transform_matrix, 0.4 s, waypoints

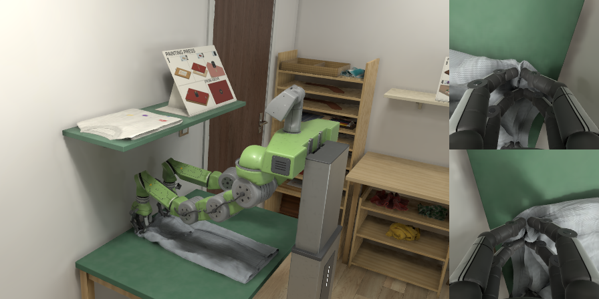R 683 -102 822, 9 0 -100, -99 7 -9, 0, tips 18 -4 147, 18 12 147, -18 8 148, -18 -7 147. L 685 94 821, 10 0 -100, 99 10 9, 0, tips 18 0 147, 18 -15 146, -18 -5 147, -18 4 147. Base. Camera -497 1480 1854, 45 -83 -33, -87 -50 5
right matrix: -0.068 -0.993 0.093 0.683 -0.998 0.068 0.000 -0.102 -0.006 -0.092 -0.996 0.822; gripper: 0.000; thumb: 0.018 -0.004 0.147; index: 0.018 0.012 0.147; middle: -0.018 0.008 0.148; ring: -0.018 -0.007 0.147
left matrix: -0.099 0.991 0.095 0.685 0.995 0.099 0.000 0.094 -0.010 0.095 -0.995 0.821; gripper: 0.000; thumb: 0.018 0.000 0.147; index: 0.018 -0.015 0.146; middle: -0.018 -0.005 0.147; ring: -0.018 0.004 0.147
base: 0.000 0.000 0.000

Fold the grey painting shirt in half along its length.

right matrix: -0.050 -0.989 0.143 0.683 -0.999 0.050 -0.001 -0.105 -0.006 -0.143 -0.990 0.849; thumb: 0.018 0.028 0.124; index: 0.018 -0.033 0.115; middle: -0.018 -0.038 0.112; ring: -0.018 0.037 0.113
left matrix: -0.082 0.986 0.147 0.686 0.997 0.084 -0.002 0.095 -0.015 0.146 -0.989 0.848; thumb: 0.018 -0.031 0.124; index: 0.018 0.029 0.117; middle: -0.018 0.037 0.113; ring: -0.018 -0.039 0.112
